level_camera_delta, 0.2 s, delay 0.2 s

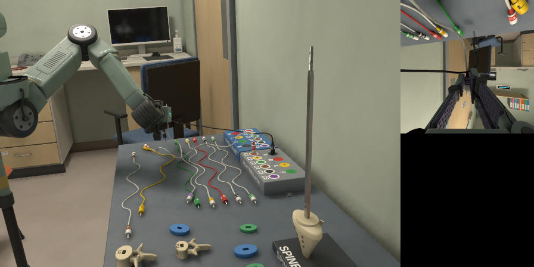R -146 337 1317, 13 28 95, -99 -1 13, 11. Base. Camera 1221, -2 30 95, 100 6 0

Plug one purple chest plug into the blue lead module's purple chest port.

R500500500500500500489 B500500500
